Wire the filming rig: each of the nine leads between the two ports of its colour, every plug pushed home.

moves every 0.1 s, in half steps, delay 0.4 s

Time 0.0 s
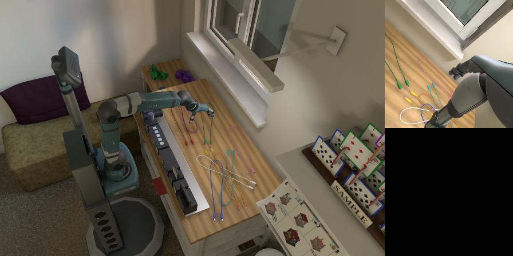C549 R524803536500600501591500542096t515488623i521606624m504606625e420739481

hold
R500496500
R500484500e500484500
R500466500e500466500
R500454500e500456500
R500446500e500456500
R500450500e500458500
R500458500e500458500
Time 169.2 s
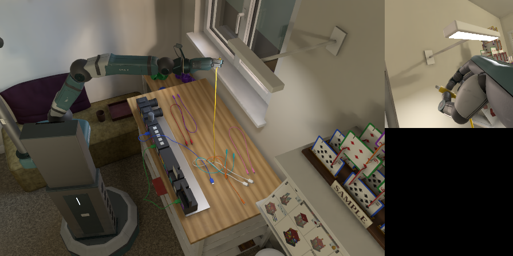C549 R539695519581532549559451435000t517534607i519553608m506545563e392705509

R500458500e500458500
R500458500e500458500
R500458500e500458500
R500458500e500458500
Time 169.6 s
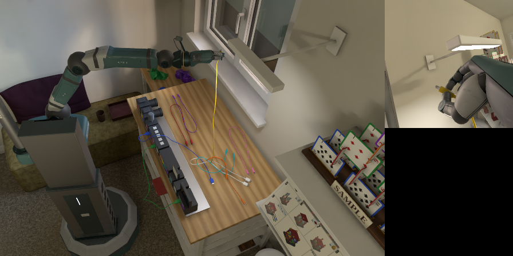C549 R539686519581532549559451435000t517534607i519553608m506545563e392696509

R499460498e500458500
R499466498e497458500
R498476501e497464500
R498488501e500480500
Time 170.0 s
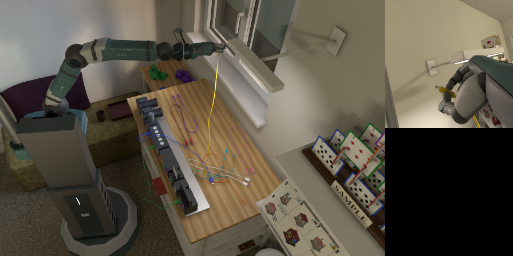C549 R539677519581532549559451435000t517534607i519553608m506545563e392687509

R500496500
hold
hold
hold
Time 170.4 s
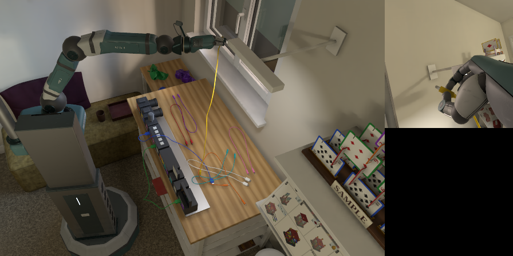C549 R539670519581532549559451435000t517534607i519553608m506545563e392678509

hold
hold
hold
hold
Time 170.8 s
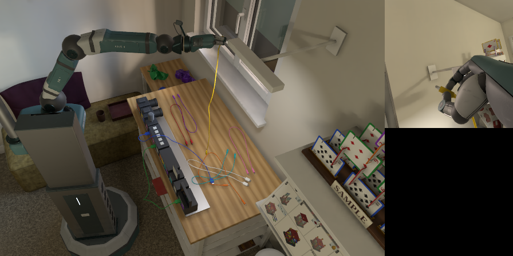C549 R539670519581532549559451435000t517534607i519553608m506545563e392678509

hold
hold
Rt500512493i504484487
hold
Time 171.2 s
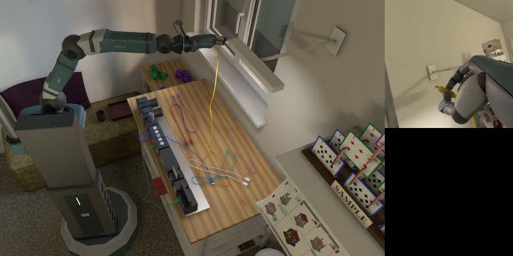C549 R539670519581532549559451435000t517534607i519553608m506545563e392678509

hold
hold
hold
hold
